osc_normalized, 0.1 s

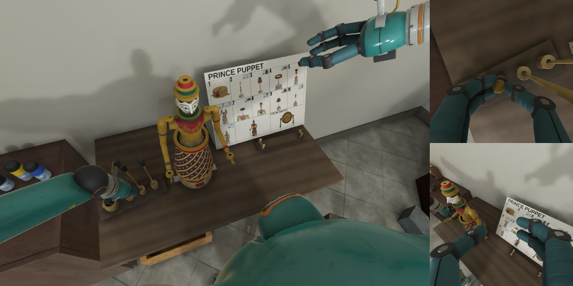R 442 -112 465, 55 59 -59, 74 -68 1, 48, tips 0 -33 146, 12 32 147, -12 32 146. L 378 391 54, 25 -1 -97, -21 -98 -5, 10, tips 0 12 145, 12 -15 146, -12 -15 146. Base. Camera 87 169 709, 55 -13 -82, -18 -98 3

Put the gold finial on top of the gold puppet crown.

[0.000, 0.000, 0.000, 0.000, 0.000, 0.000, 0.23, 0.000, 0.000, 0.000, 0.000, 0.000, 0.000, 0.000, 0.000, 0.000, 0.002, -0.001, 0.041, 0.000, 0.000, 0.000, 1.00, 0.000, 0.000, 0.000, 0.000, 0.000, 0.000, 0.000, 0.000, 0.000, 0.000, 0.000, 0.000]
